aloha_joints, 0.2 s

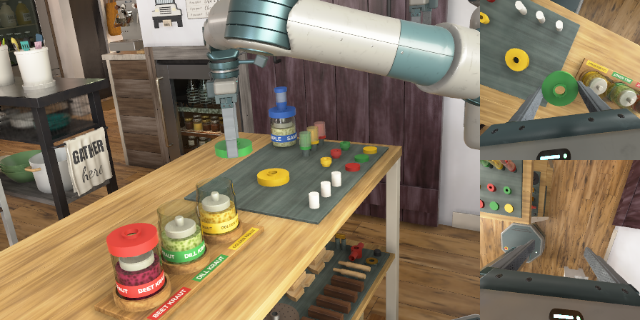R joints 117 86 -81 128 -65 116 -132, 348 -465 277, 0 0 -100, 0 -100 0, 128. L joints 118 47 -117 103 -73 80 80, 597 296 173, 0 0 -100, -51 86 0, 87. Torso joints 629. Base. Camera -35 1207 532, 53 -78 -34, -84 -53 -10
[2.060, 0.820, -2.042, 1.790, -1.270, 1.400, 1.403, 0.68, 2.038, 1.499, -1.417, 2.229, -1.132, 2.025, -2.305, 1.00, 0.629, 0.000, 0.000, 0.000]

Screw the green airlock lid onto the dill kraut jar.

[2.113, 0.939, -2.102, 1.765, -1.280, 1.436, 1.773, 0.60, 2.038, 1.498, -1.417, 2.228, -1.133, 2.026, -2.305, 1.00, 0.629, 0.000, 0.000, -0.001]
